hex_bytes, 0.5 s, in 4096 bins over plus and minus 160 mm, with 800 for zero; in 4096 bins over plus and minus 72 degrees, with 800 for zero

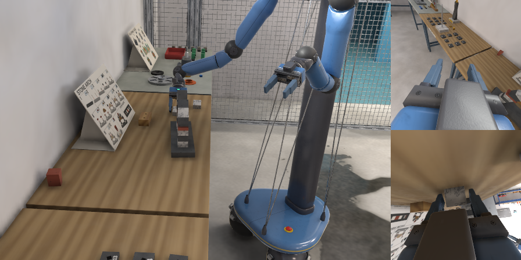R -72 773 1863, -2 71 -71, 100 0 -4, 62. L 289 430 1231, -60 37 -71, -77 0 64, 62. Base. Camera 796, 1 43 90, 100 -3 0

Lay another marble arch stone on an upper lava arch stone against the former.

7D97FE7D9800800800A1A800800800800800800564800800800
